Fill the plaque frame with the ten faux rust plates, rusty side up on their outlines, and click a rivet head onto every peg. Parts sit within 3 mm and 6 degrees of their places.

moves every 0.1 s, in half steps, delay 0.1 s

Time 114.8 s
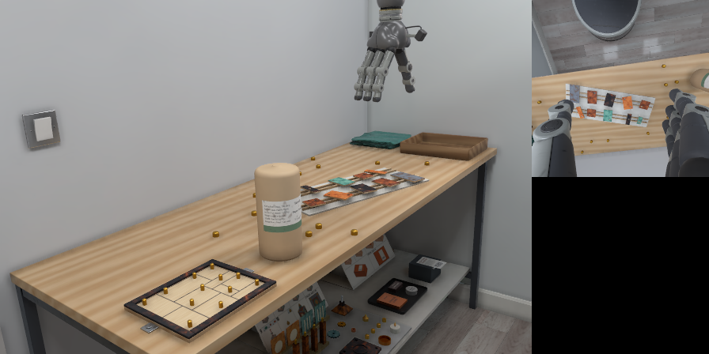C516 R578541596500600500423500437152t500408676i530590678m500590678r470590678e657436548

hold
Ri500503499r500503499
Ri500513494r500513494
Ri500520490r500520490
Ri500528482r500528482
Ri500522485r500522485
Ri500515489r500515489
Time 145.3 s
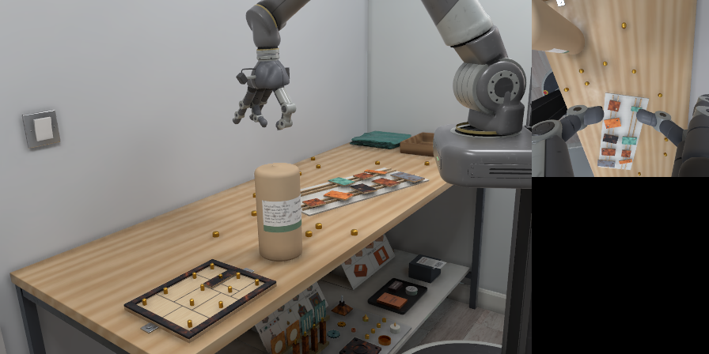C516 R500563591500600499439501579049t500463659i530623658m500535660r470625657e570450537

R583548583
R581550581e491508533
R581550581501502498500
R581548581501504498500
R583550581
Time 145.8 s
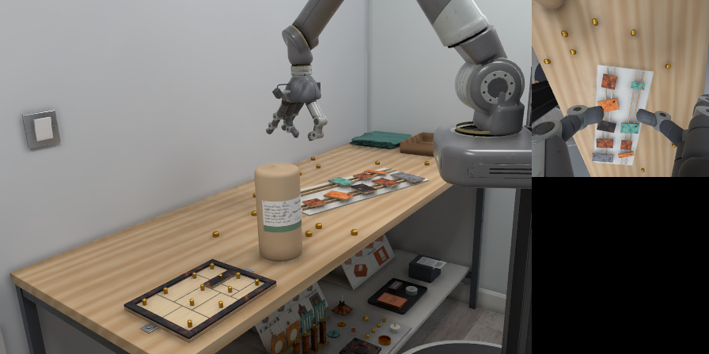C516 R522576614500600499441501581049t500463659i530623658m500535660r470625657e569451548

R583550581502502501500
R582550579502504501500
R581548581
R581548581
R583550581502502501500
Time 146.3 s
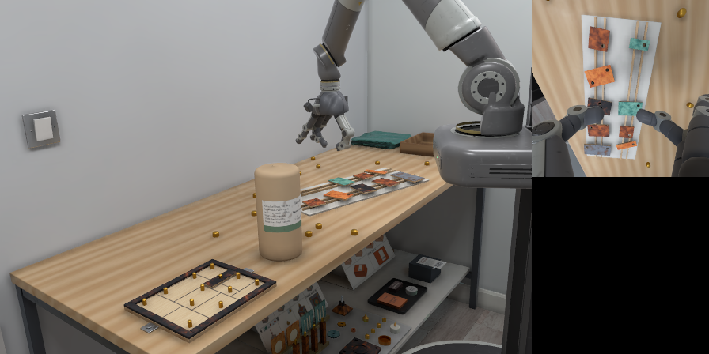C516 R545590636500600499443501582049t500463659i530623658m500535660r470625657e567457565

R582550579502504501500
R576548575
R568550569500502500500
R559552558
R546552544502502501500
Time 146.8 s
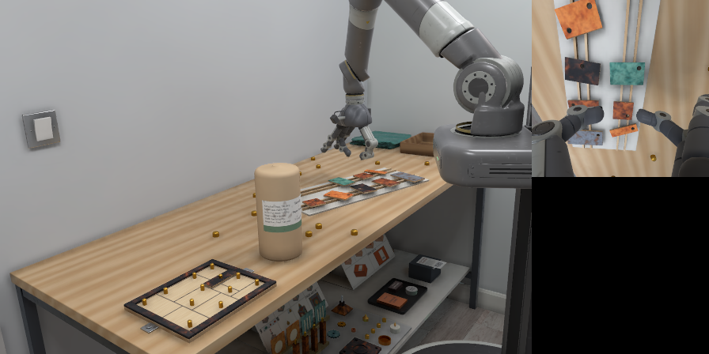C516 R566604658500600499445501583049t500463659i530623658m500535660r470625657e569467586

R528546527e500532535
R511536511e495524519
R503520503
hold
hold
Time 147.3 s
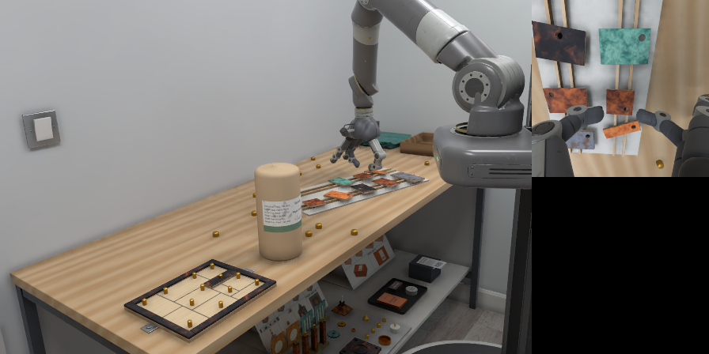C516 R573615665500600500446500584049t500463659i530623658m500535660r470625657e570476596

hold
hold
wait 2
R501500498
hold
hold
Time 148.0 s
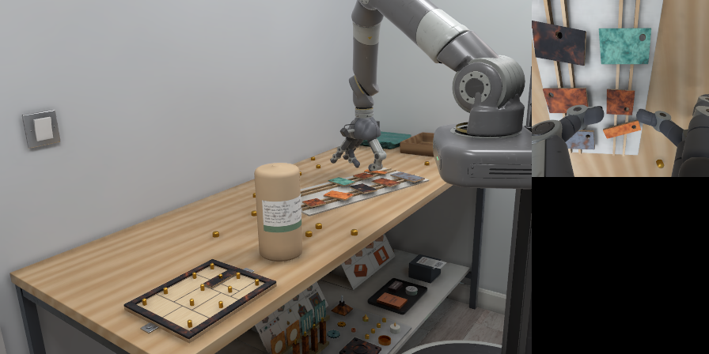C516 R574615664500600500446500584049t500463659i530623658m500535660r470625657e570475595

hold
R500510500
R500520500500502500500
R500526500
R500522500
R500514500
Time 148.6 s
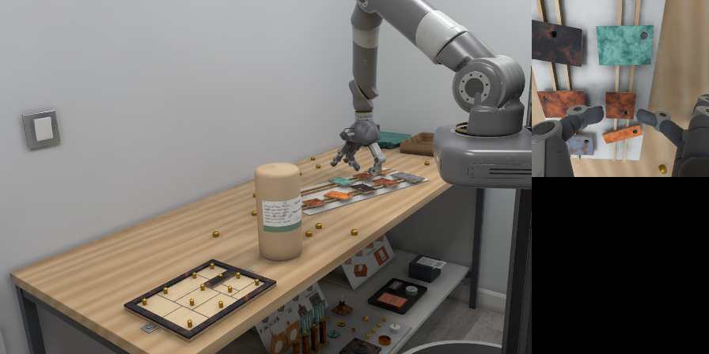C516 R573619664500600500446500584049t500463659i530623658m500535660r470625657e569477597

R500508500
hold
hold
Rt500504499m500495500
Rt500505499
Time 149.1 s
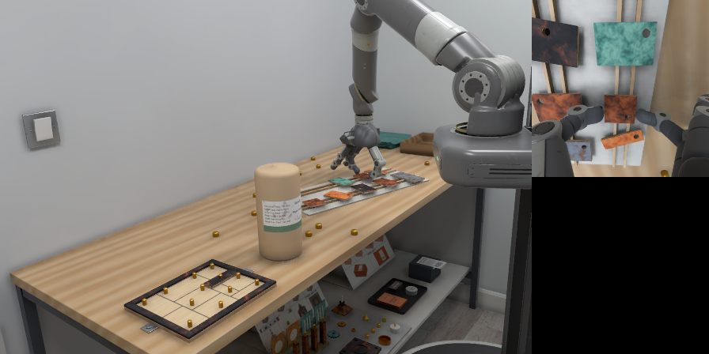C516 R573621664500600500446500584049t500463659i530623658m500535660r470625657e569479598

hold
Rm500495500
Rt500502500i500501499m500498499
Rt500503500i500499501m500497499r500497503
R500502500t500503499i500498501r500495504
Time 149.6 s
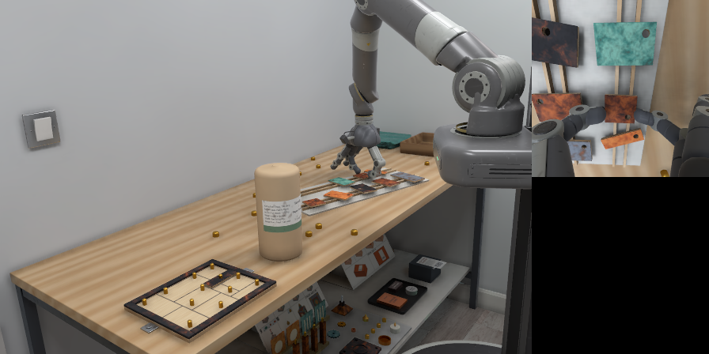C516 R573621664500600500446500584042t500466658i530623659m500531661r470625657e569479598

Ri500498502
hold
Ri500496503r500496503
Ri500498501
Ri500499501r500496503
R500498500t500503499i500496503r500496503
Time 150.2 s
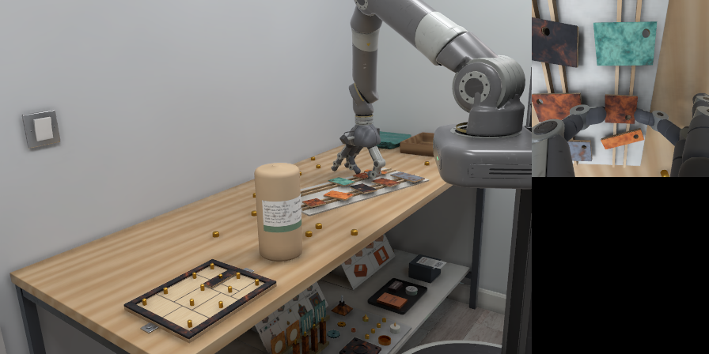C516 R573621664500600500446500584042t500466658i530618663m500532661r470617663e569479598

Ri500494504r500496503
R500496500i500497502m500496498r500496503
R500496500i500496502r500496502
R500490500
R501484498i500496502r500498501
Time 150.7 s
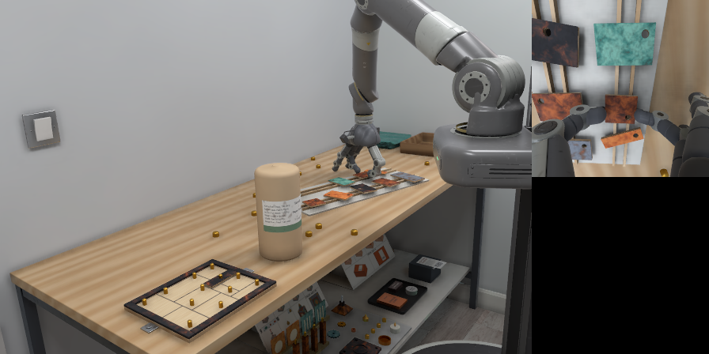C516 R573620664500600500446500584042t500466658i530614665m500532660r470612667e569478598

R497470495
R488460490
R465454469
R440454446
R421468428
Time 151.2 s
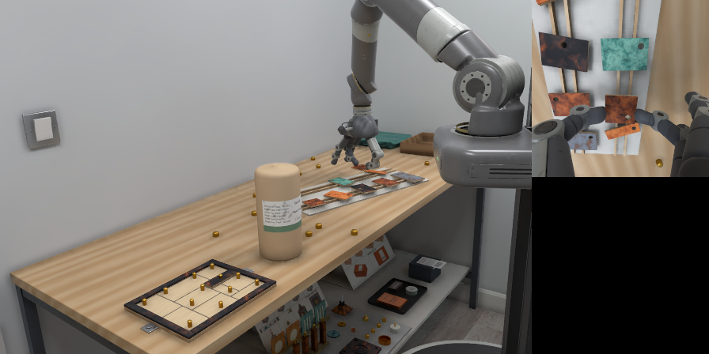C516 R568611660500600500446500584042t500466658i530610668m500532660r470610668e568470588

R409484418
R403496415
R401498414
R404500413e458498434
R403500415
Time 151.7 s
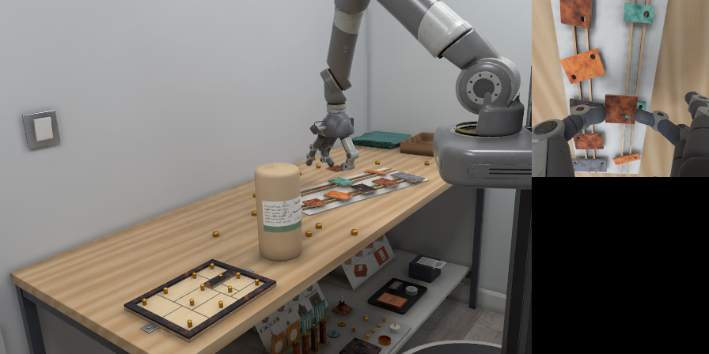C516 R545607639500600500446500584042t500466658i530610668m500532660r470610668e560466573

R403502415
R405502415
R403500415
R401498414
R404500413
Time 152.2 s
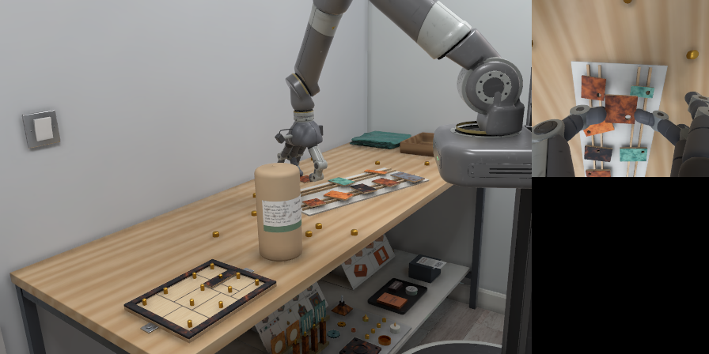C516 R519607615500600500447500585042t500466658i530610668m500532660r470610668e551467555

R406500413
R406500411500498500500
R409500408
R414500405499496502500e477524440
R417500402499496502500
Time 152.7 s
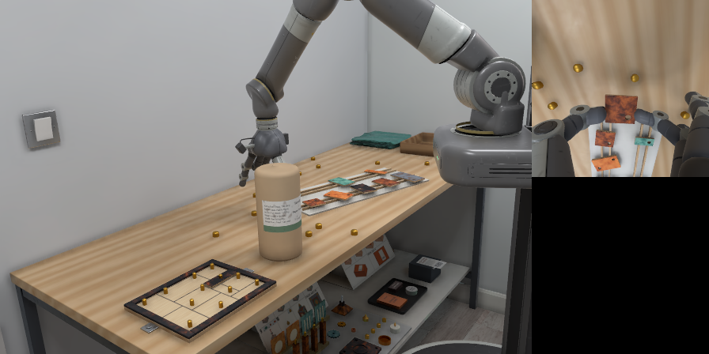C516 R490607588501600500446500584042t500466658i530610668m500532660r470610668e542473535

R425500396499494502500
R431500391499492502500
R440500388500492500500
R446498383500490500500
R457500380499488502500
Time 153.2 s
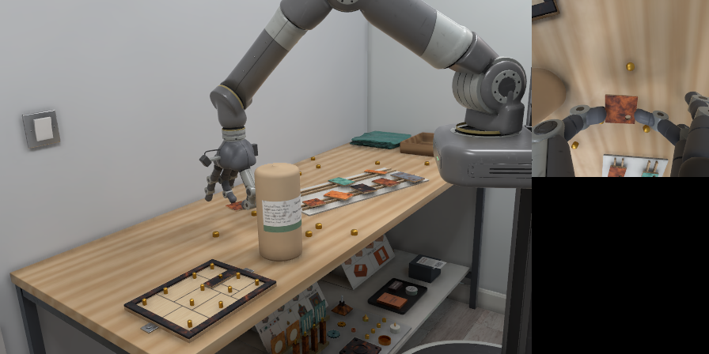C516 R472607561500600500441500581042t500466658i530610668m500532660r470610668e540478522

R468500377499486502500
R479500374499484502500
R484500373500482500500
R488504380498484499500e510516443
R490514389498486499500e506522448
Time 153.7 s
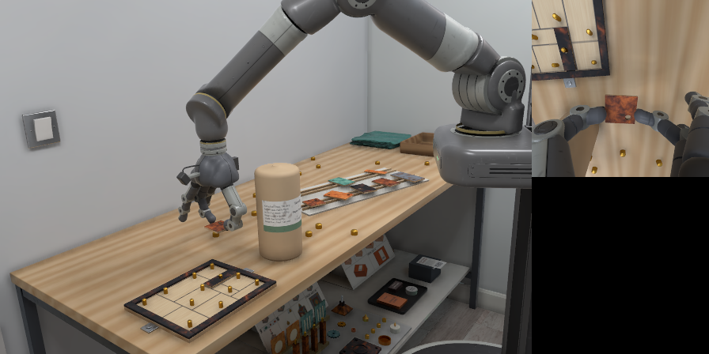C516 R464607527500600500430500572042t500466658i530610668m500532660r470610668e542481507

R490528408499488502500
R493538429499490502500
R495540459
R499536483
R501522498500498500500
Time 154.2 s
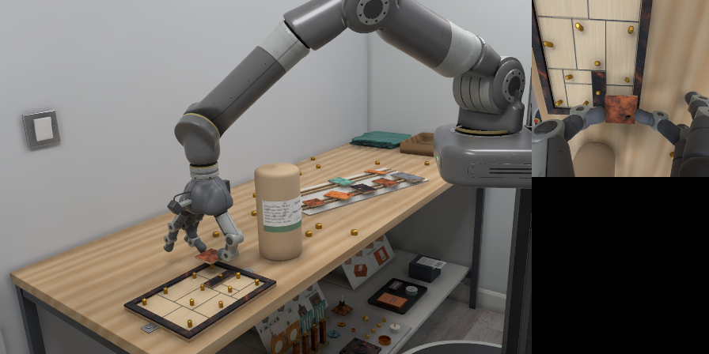C516 R461615504500600500423500564042t500466658i530610668m500532660r470610668e541488496

hold
hold
hold
hold
hold
R499504498498502501500
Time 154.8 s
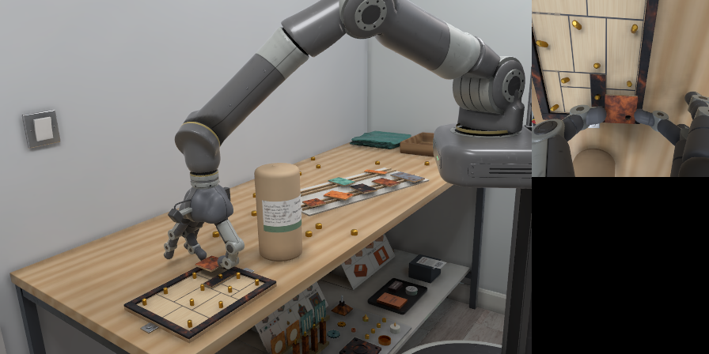C516 R462618504500600500423500564042t500466658i530610668m500532660r470610668e541490496

R499508496
R501510498
R501510498
R500512500
R500512500
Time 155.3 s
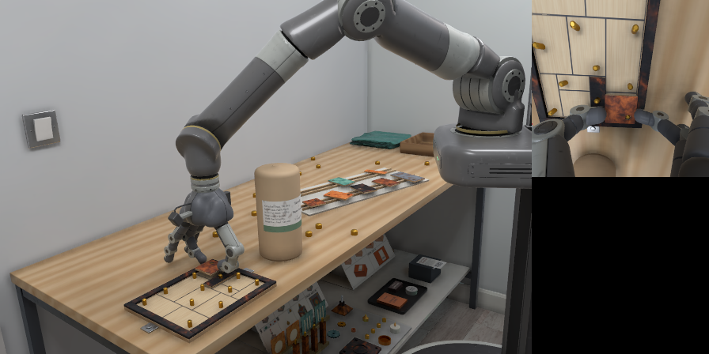C516 R461621503499600499423500564042t500466658i530610668m500532660r470610668e540491496

hold
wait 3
Rm500497499
R499498502t500501500m500499500
Rt500499500m500501500
R500498500t500497500m500502500
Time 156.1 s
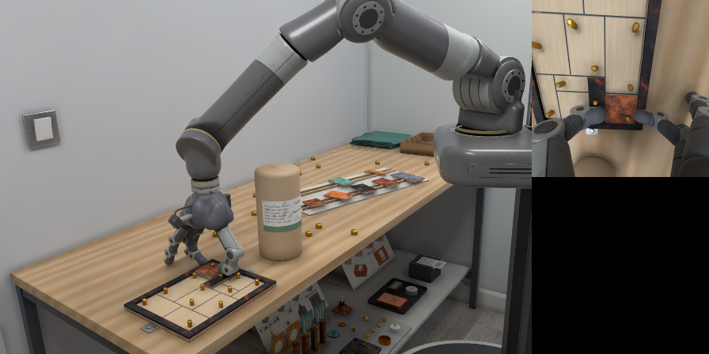C516 R461621503499600499423500564042t500467658i530610668m500532660r470610668e539492496

Rt500496500m500504501
Ri500506496m500503500r500506496
Ri500509494r500510493
R502498501t500499500i500512492r500511492
R502488501i500509493r500509493
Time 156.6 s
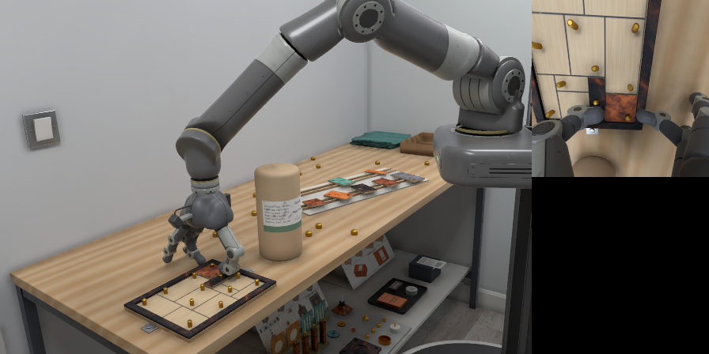C516 R461621503499600499423500564049t500463658i530616663m500535661r470617663e540491496

R499474504i500506495
R498456516500496500500r500504497
R499444535500492500500t500504500m500496500
R495450571500484500500t500512500m500488500
R492464602500476500500
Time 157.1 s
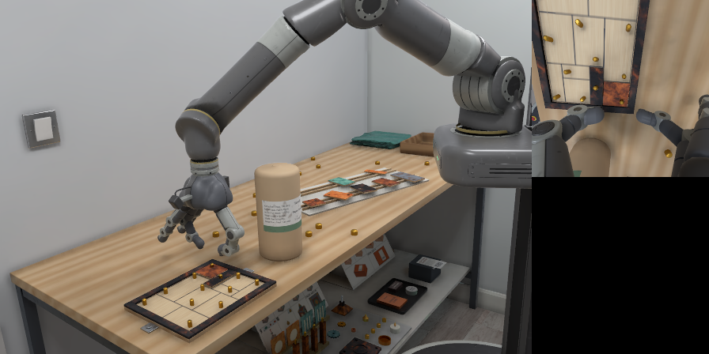C516 R461610512499600499419499559042t500466659i530624657m500531661r470625657e542484502

R494480619499472498500t500507499m500494499
R498492624501470498500t500504499m500496499
R509498623500468500500
R524500623500468500500t500502500m500498500e496486567
R537500620500468500500t500498500
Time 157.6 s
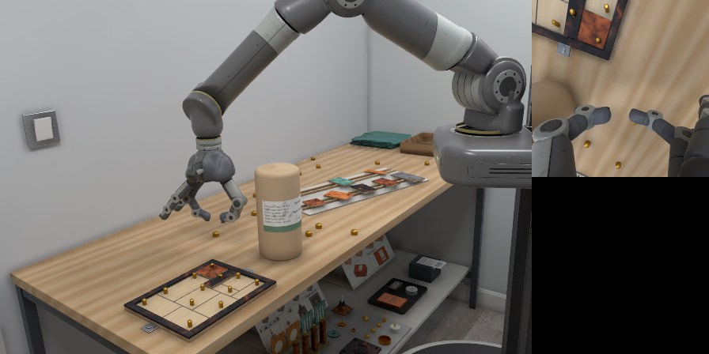C516 R461607542499600499407500536026t500474658i530624657m500523660r470625657e539480519

R546500617502468501500t500500499i500496504m500497499r500497503
R556500611502468501500i500501500m500499500r500499500
R561500608500468500500t500502499i500496503m500497499r500498502
R566498606501468498500t500501500i500501499m500499500r500502498
R570500605501468498500t500502501i500503497m500501501
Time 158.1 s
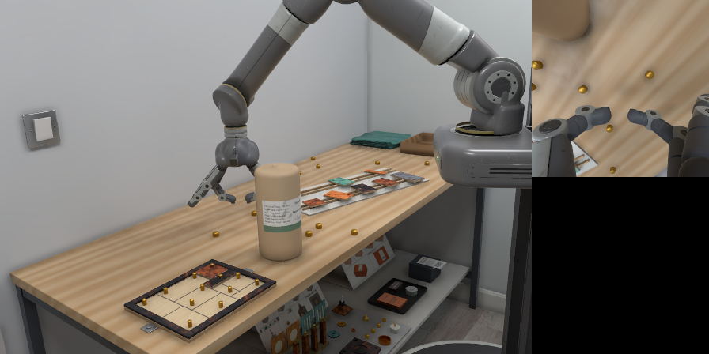C516 R476607573499600499400499505023t500474657i530620661m500521659r470623658e542474538

R571500601500468500500t500501501i500503497m500502501
R571500603502468501500i500505496r500503498
R571498603500468500500i500505496e527488559
R571500601501468498500i500505496r500502498e526494561
R568504598501470498500e528496564
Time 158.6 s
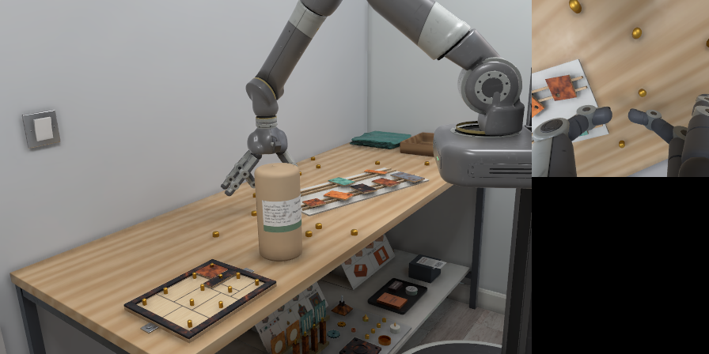C516 R496607602499600499404499474024t500475658i530623658m500522660r470624657e550468557

R563508593501472498500
R554516582500474500500
R546526567502480501500
R530532540502488501500i500502498
R512532516
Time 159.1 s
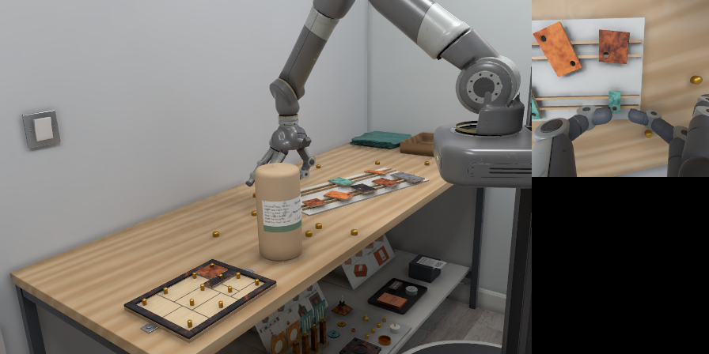C516 R511612624500600500413500452024t500475658i530623659m500522660r470625657e556470574

R503518505
hold
R500500500500500500500
hold
hold
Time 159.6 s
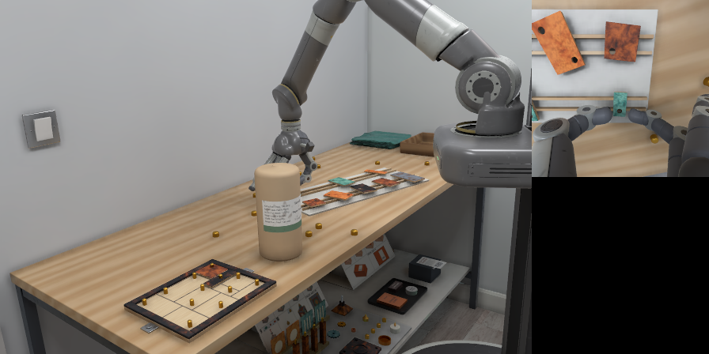C516 R512615625500600500413500450024t500475658i530623659m500522660r470625657e556472577

R500506500
R500512500502500501500
R500518500
R500518500
R500516500
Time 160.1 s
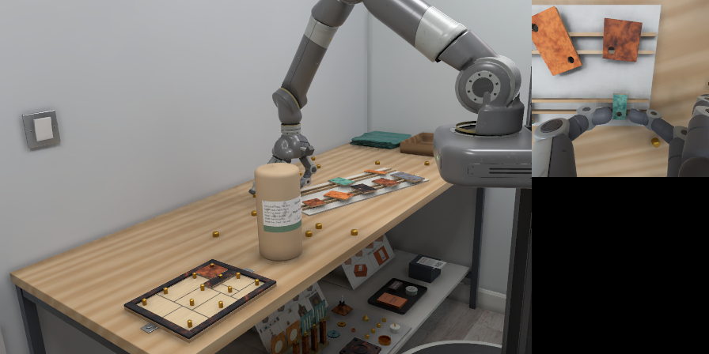C516 R512618625500600501413500450024t500475658i530623659m500522660r470625657e555473577

R500514500
R500510500
R500506500
hold
hold
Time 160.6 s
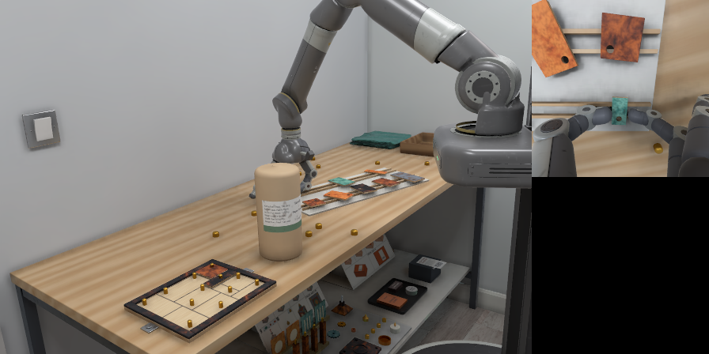C516 R512621625500600501413500450024t500475658i530623659m500522660r470625657e554475578

R500500500t500505500i500502498m500496500
Rm500495500
R500502500t500505500m500495500
Rt500504500m500495500
Rt500499499i500502498m500498499r500499501
Ri500501499r500497503
Ri500500499r500495504
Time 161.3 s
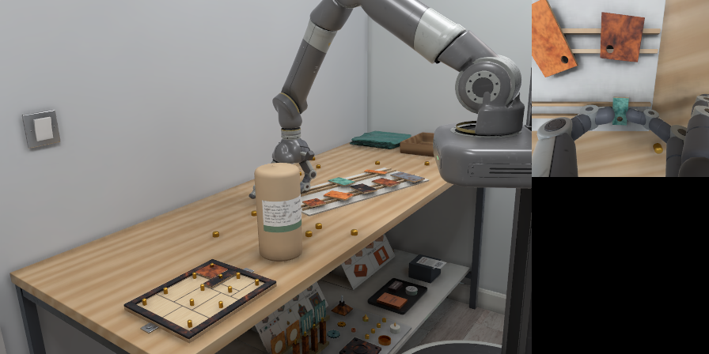C516 R511621625499600501413500450017t500479659i530622660m500519661r470624657e554475578

Rt500500499i500500499r500497503
Rt500502499i500501499
Rr500498502
Rr500499500
hold
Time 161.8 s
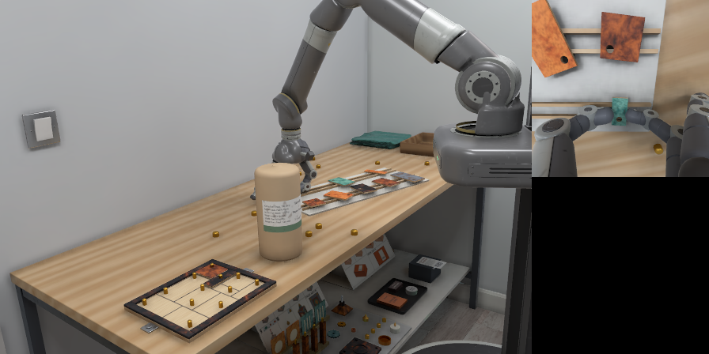C516 R512621625500600501413500450017t500478658i530617663m500518660r470620661e553476578

R500498500i500503497
R500496500
R500496500
R500496500
R500490500
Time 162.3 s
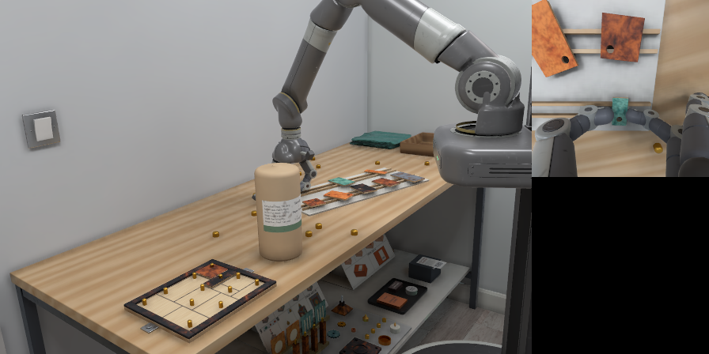C516 R512621625500600501413500450017t500478658i530616665m500518660r470615665e554475578

R500482500
R500470500
R501456498
R501430498501502498500
R499404498
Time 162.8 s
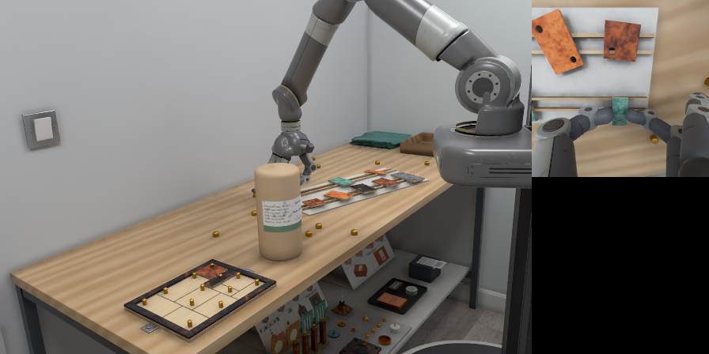C516 R511614625499600501413500450017t500478658i530615665m500518660r470615665e556471576

R495384495500502500500
R496374493500504500500e542446454
R494370490498508499500e543452452
R492372485499510498500
R489374480499512498500
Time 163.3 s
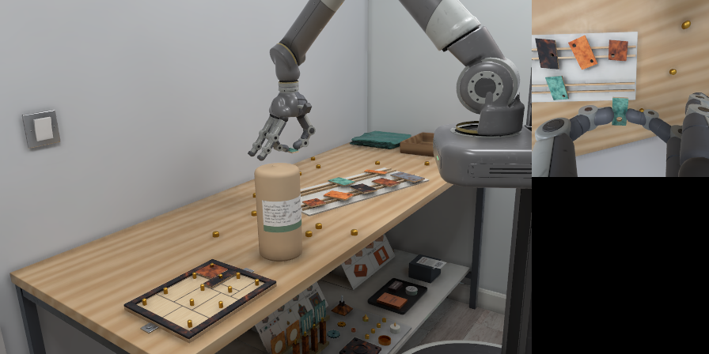C516 R511583623499600501411500454017t500478658i530615665m500518660r470615665e567457565

R483374472500518500500
R477382456500526500500
R469394441499534498500
R456426419499548498500
R446460398498562499500
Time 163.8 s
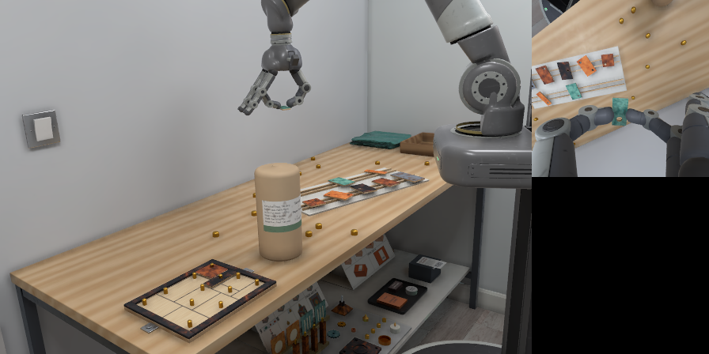C516 R506550613499600501404500473017t500478658i530615665m500518660r470615665e578448553

R443484386498566499500
R441496384500568500500
R439500385500568500500
R439500385499568502500
R441500386498568501500
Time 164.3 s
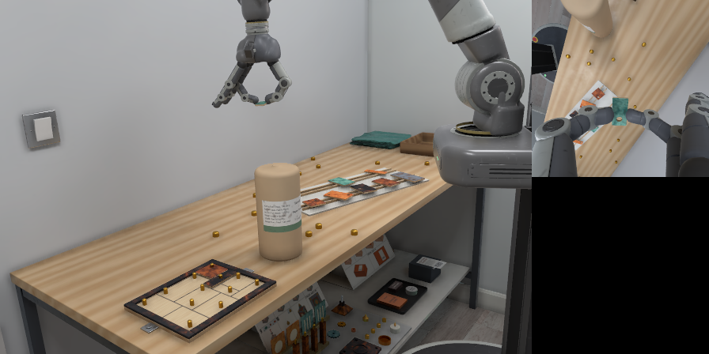C516 R490545583500600501406500534017t500478658i530615665m500518660r470615665e575447542

R443500384498568501500
R444500382499570502500
R446500381499570502500
R452500381499568502500e473520442
R459500380499568502500
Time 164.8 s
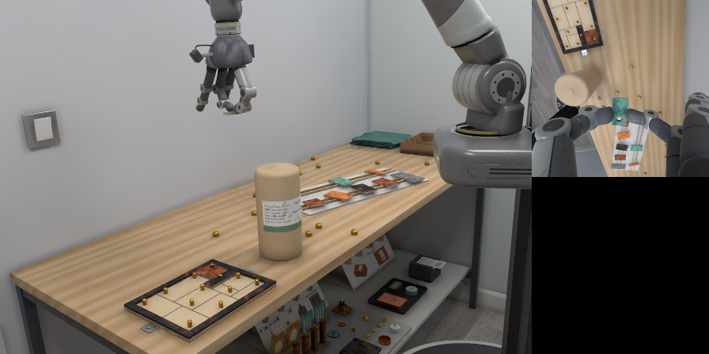C516 R474544551500600501448499585017t500478658i530615665m500518660r470615665e568452529

R469500375499570502500
R477500373498570501500
R490500373498568501500
R500504375499566502500
R508520382500560500500
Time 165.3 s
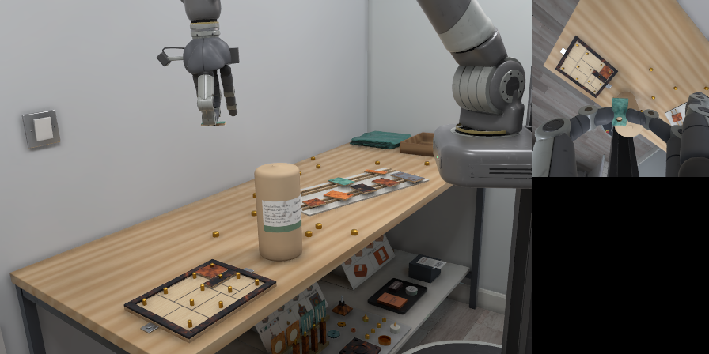C516 R466545516500600500511500599017t500478658i530615665m500518660r470615665e564457513

R513538394500552500500
R512562420499540502500
R507580444498528501500
R504586464498520499500
R503586474500514500500
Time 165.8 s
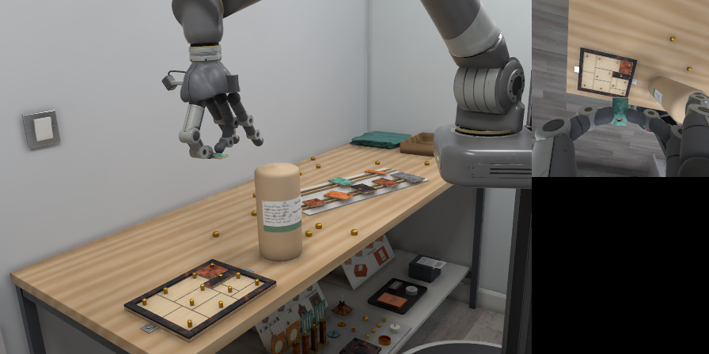C516 R469558491500600500553500585017t500478658i530615665m500518660r470615665e564462499

R503582480499510502500
R504580485499508502500
R503576488500506500500
R503574490500504500500
R500570494499504502500
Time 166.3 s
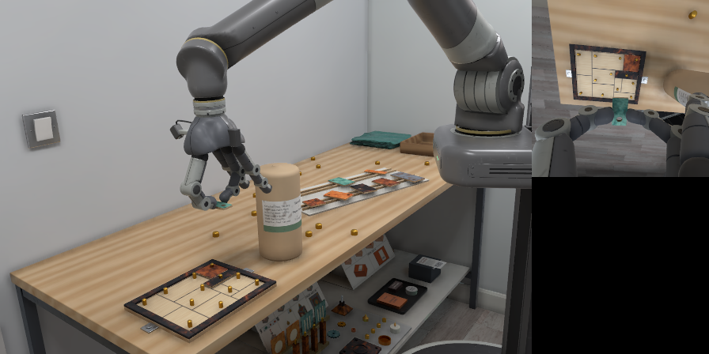C516 R470581485501600501561499579017t500478658i530615665m500518660r470615665e559470492

R501568496
R501566496
R501564496500502500500
R501562498
R501560498
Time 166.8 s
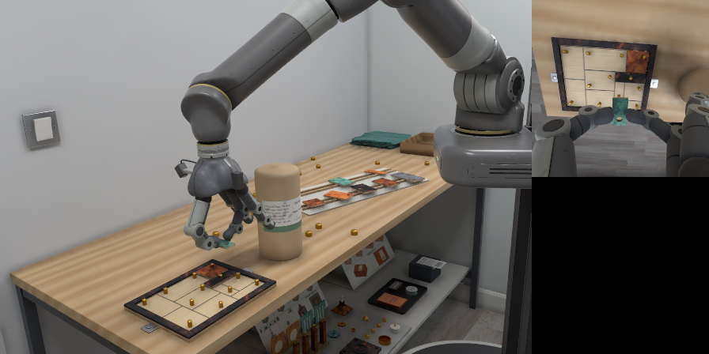C516 R470601483501600501564499577017t500478658i530615665m500518660r470615665e552480488

R501558498
R500554500
R502546501
R502536501
R500522500
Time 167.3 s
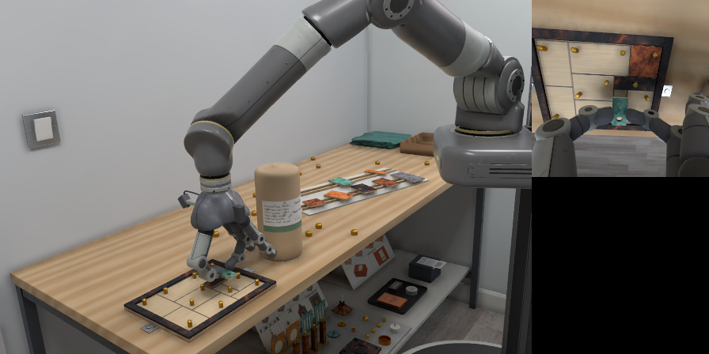C516 R470615483501600501564499577017t500478658i530615665m500518660r470615665e549487486

hold
hold
R502498501
R502500501
R500504500500502500500
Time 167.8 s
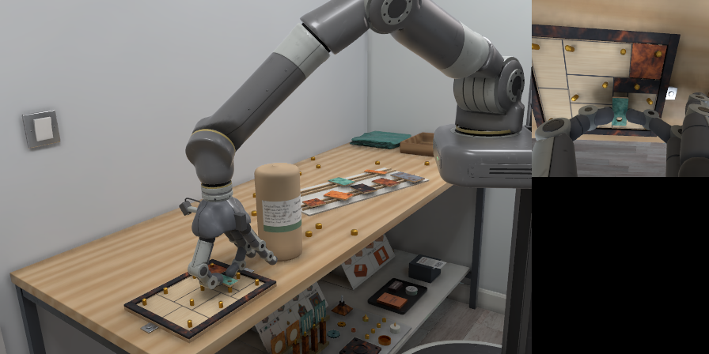C516 R470618483500600500564500577017t500478658i530615665m500518660r470615665e548488486

R499510502501502498500
R499514502
R500514500
R500512500
R500512500
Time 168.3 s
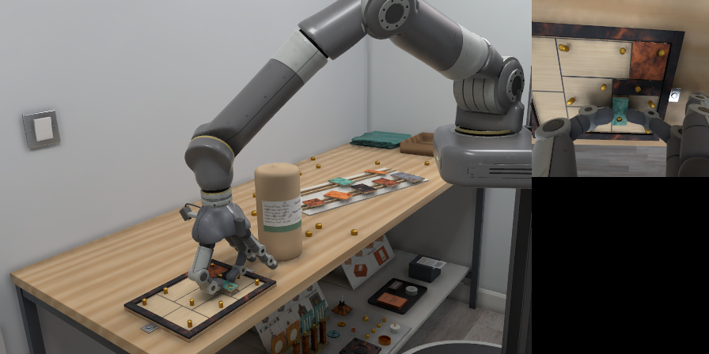C516 R470621483501600501564499577017t500478658i530615665m500518660r470615665e547490486

hold
hold
R499500502
hold
hold
hold
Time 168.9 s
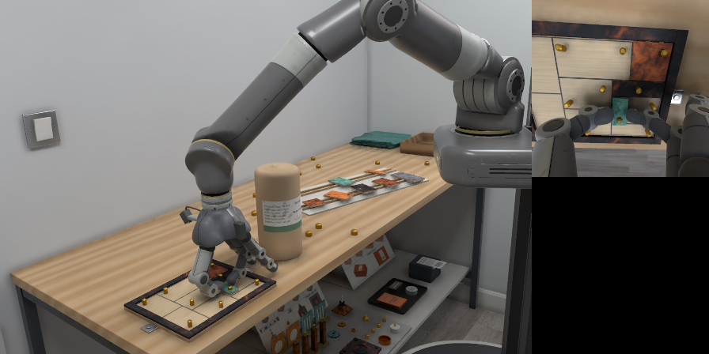C516 R470622483501600501564499577017t500478658i530615665m500518660r470615665e546491486

R500498500t500501500i500503498r500503498
R500496500t500499500i500501500m500499500r500501500
Rt500498500m500502500
Rt500497500m500503500
Rt500498500i500502498m500504500r500503498
Ri500506495r500506495
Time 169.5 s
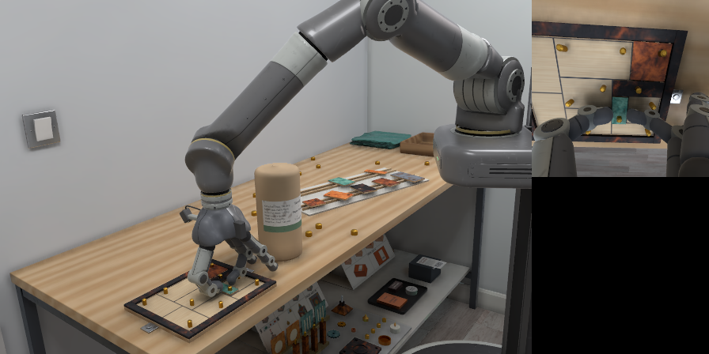C516 R470622483501600501564499577021t500476658i530615665m500520660r470615665e546491486

Ri500506495r500507494
Ri500509492r500506495
Ri500505496r500505496
Ri500505496
R499500502i500505496r500501499
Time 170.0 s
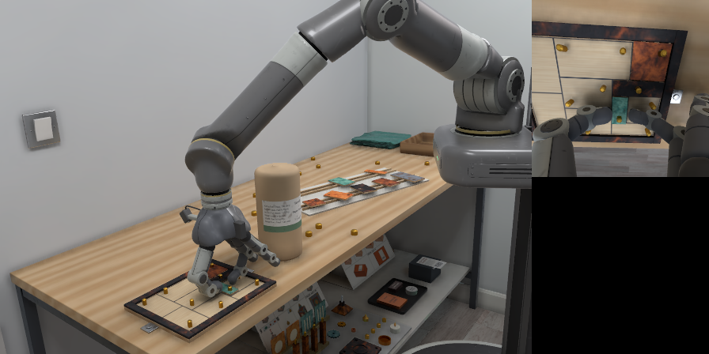C516 R470622483501600501564499577024t500475658i530620661m500522660r470624658e546491486

hold
hold
hold
R500488500i500501499r500502498
R500470500
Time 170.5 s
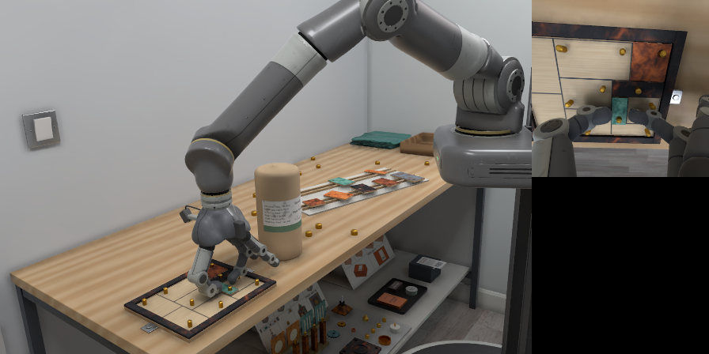C516 R470622483501600501564499577024t500475658i530624657m500522660r470623659e546491486

R500446500
R500426500r500503497
R499402502
R500382506500498500500
R500372508501496498500
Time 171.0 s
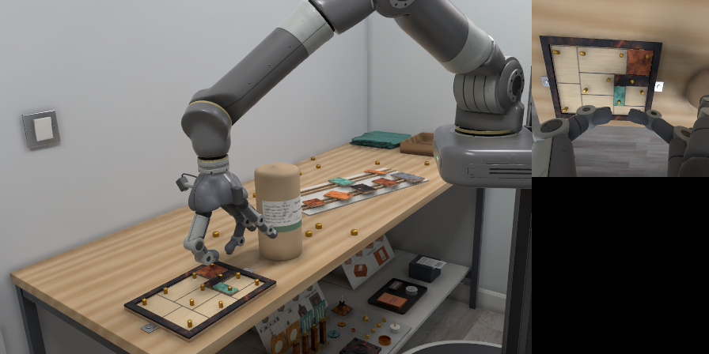C516 R470602484500600501564499577024t500475658i530625657m500522660r470622659e552481487

R497372512501494498500
R496374515501492498500
R494372521501490498500t500496500m500504500
R491374531501486498500t500488501m500513501
R488380542501480498500t500488501
